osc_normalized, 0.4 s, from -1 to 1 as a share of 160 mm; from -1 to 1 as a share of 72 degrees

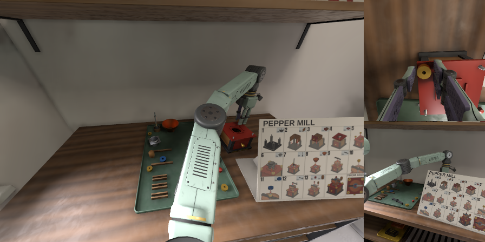R 831 -290 115, -1 0 -100, -97 -25 1, 33. Base. Camera 244 5 494, 82 5 -57, 6 -100 0

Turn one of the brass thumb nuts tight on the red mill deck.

[0.000, 0.001, -0.001, 0.001, 0.001, 0.694, 0.45, 0.000, 0.000, 0.000]
